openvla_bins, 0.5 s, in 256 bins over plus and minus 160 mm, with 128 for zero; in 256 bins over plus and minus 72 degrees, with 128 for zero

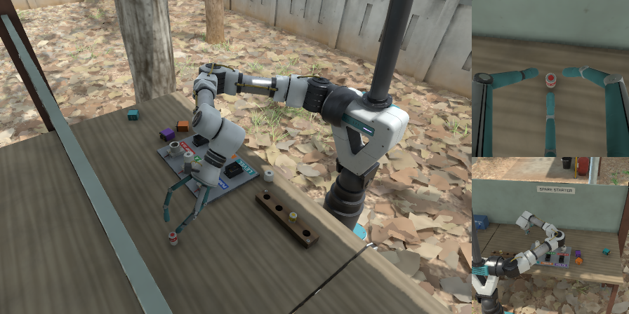R -168 191 834, -51 86 11, -34 -31 89, 46, tips 0 -29 200, 25 15 200, -25 15 199. Base. Camera 775, 1 -76 -65

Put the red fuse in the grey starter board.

125 140 134 128 128 128 67 128 128 128 128 128 128 128 128 128 128 128 128
